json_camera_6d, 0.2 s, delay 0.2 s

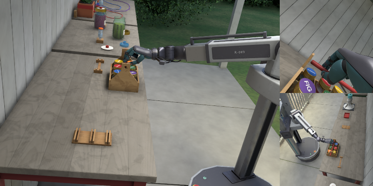R -69 -163 1592, -79 58 22, -61 -69 -38, 8, tips 15 36 122, 23 58 122, 7 59 123, -8 29 64, -17 31 57. Base. Camera 1523, 12 -88 -45
{"arm": {"position": [-0.069, -0.163, 1.592], "rotation": [0.070, 0.430, -0.900, -0.614, -0.693, -0.378], "gripper": 0.008, "thumb": [0.015, 0.036, 0.122], "index": [0.023, 0.058, 0.122], "middle": [0.007, 0.059, 0.123], "ring": [-0.008, 0.029, 0.064], "little": [-0.017, 0.031, 0.057]}, "base": [0.000, 0.000, 0.000]}

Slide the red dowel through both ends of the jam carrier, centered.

{"arm": {"position": [-0.068, -0.158, 1.580], "rotation": [0.071, 0.429, -0.900, -0.614, -0.693, -0.379], "gripper": 0.000, "thumb": [0.018, 0.058, 0.113], "index": [0.022, 0.050, 0.120], "middle": [0.006, 0.047, 0.118], "ring": [-0.008, 0.029, 0.063], "little": [-0.016, 0.031, 0.058]}, "base": [0.000, 0.000, 0.000]}
